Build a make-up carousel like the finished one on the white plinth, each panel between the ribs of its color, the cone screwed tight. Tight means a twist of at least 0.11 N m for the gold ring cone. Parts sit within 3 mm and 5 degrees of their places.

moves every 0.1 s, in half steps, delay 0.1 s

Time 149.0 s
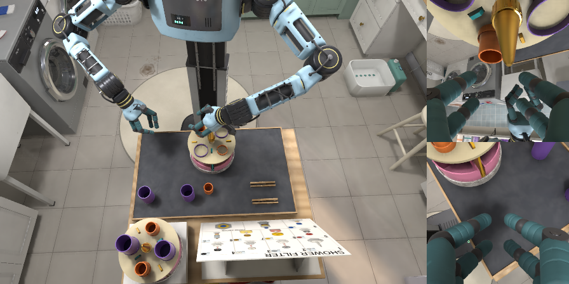C562 R439715383546585475452500412014t519485631i519515631m481515631r481485631e366662457 L487701380438574527459500409048t518532631i519468631m481469631r481531631e586652404

L486496384499448492500e474488474
L478528376499442494500e462500471
L474548375498440496500
L474554375496440500500
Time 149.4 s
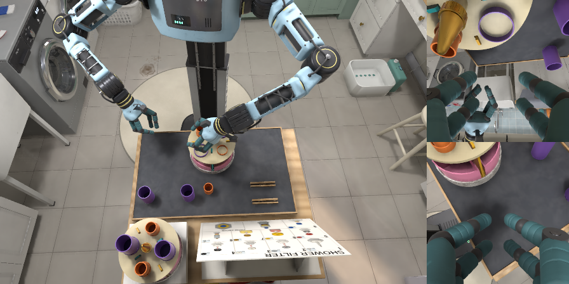C562 R438715383546585475452500412014t519485631i519515631m481515631r481485631e366662457 L484700360437577509488501401048t518532631i519468631m481469631r481531631e582649400

L474558377496440502500
L474560383496442506500
L475566393495446508500
L476566410495456508500
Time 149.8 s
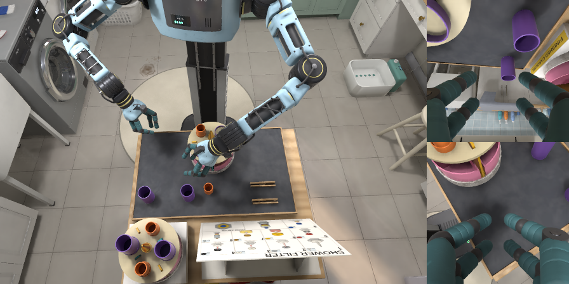C562 R438715383546585474452500412014t519485631i519515631m481515631r481485631e366662457 L480709338436576487521501402048t518532631i519468631m481469631r481531631e573653396

L479564436496468506500
L485554461498480504500e458516492
hold
L498518496
